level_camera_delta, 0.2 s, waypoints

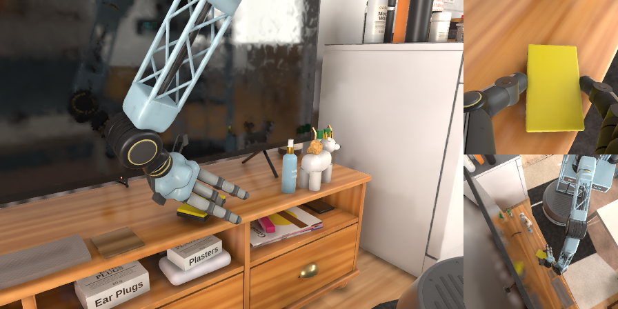R -92 353 771, 31 72 62, 90 -1 -44, 67, tips 0 -29 175, 30 127 155, 0 62 179, -30 127 155. Camera 391, 0 29 96, 100 0 0

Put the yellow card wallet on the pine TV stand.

R500500500500500500485t500516494i500501499m500476500r500501499
